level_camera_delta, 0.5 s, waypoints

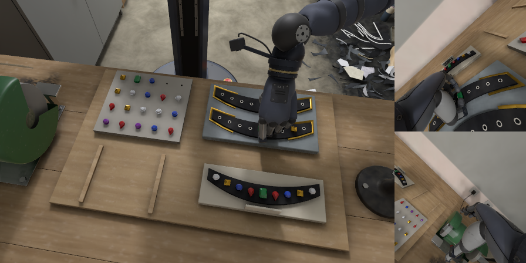R -327 242 412, 0 100 0, 0 0 -100, 96, tips 15 -12 123, 21 106 124, 4 106 125, -13 107 122, -28 104 102. L 148 555 319, -1 100 -6, 17 6 98, 8, tips 17 -31 105, 18 -63 107, 7 -45 63, -10 -43 56, -22 -41 51. Camera 585, 0 87 50, 100 0 0

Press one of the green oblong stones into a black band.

R500500499500500500500 L500501500501500500504t500503500i500497499r500500500l500500500
